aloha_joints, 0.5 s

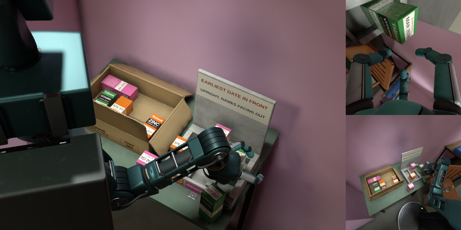R joints 90 15 109 10 -113 2, 118 -490 951, 14 -76 -63, -7 -64 76, 62, tips 0 -39 152, 34 20 152, -34 20 152. Torso joints 722. Camera -525 -99 2002, 63 -17 -76, -22 -97 3
[1.571, 0.260, 1.895, 0.168, -1.974, 0.030, 0.42, 0.000, -0.039, 0.152, 0.034, 0.020, 0.152, -0.034, 0.020, 0.152, 0.722]

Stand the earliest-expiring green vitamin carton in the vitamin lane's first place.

[1.612, 0.266, 1.924, -0.039, -1.971, -0.747, 0.42, 0.000, -0.039, 0.152, 0.034, 0.019, 0.152, -0.034, 0.020, 0.152, 0.722]
